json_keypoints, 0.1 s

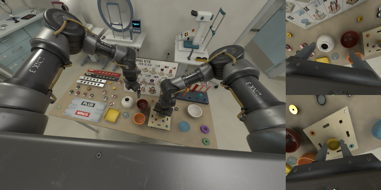R 382 -106 925, -1 0 -100, -34 -94 0, 41. L 514 105 1007, 1 0 -100, -67 -75 -1, 110. Base. Camera 119 5 1581, 54 4 -84, 7 -100 0
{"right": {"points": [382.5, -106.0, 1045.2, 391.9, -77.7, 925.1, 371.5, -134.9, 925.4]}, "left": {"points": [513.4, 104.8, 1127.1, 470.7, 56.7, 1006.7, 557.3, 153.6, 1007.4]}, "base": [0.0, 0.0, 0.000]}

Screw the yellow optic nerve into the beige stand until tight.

{"right": {"points": [381.7, -107.3, 1044.1, 402.1, -91.9, 924.1, 361.6, -122.8, 924.1]}, "left": {"points": [514.2, 104.6, 1126.8, 471.4, 56.5, 1006.5, 558.0, 153.4, 1007.2]}}
